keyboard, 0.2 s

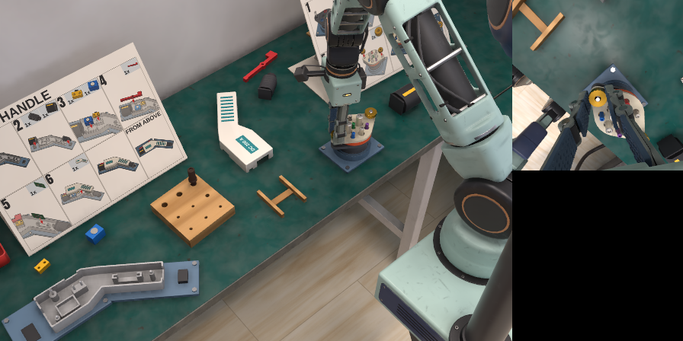R 137 1014 971, 0 100 0, -19 0 98, 25. Base. Camera 1116, -3 76 65, 100 4 0

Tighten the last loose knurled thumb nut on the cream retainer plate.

> e19 x6
